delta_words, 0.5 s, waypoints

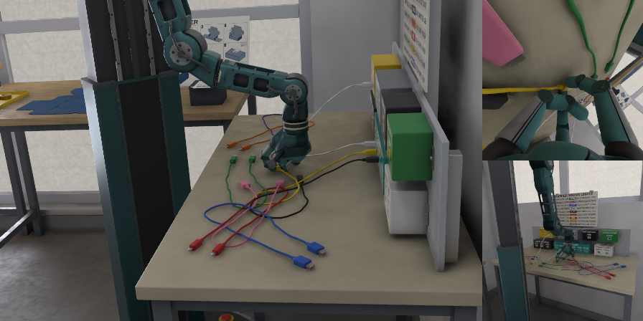R 56 546 1480, -29 77 57, -34 -64 69, 21, tips 0 29 107, 12 7 149, -12 7 149. Base. Camera 554, -2 33 94, 100 7 0

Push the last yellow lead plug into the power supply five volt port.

R right 18 up 51 cw 16 close 15t500500500i482490488m517490489 B500500500
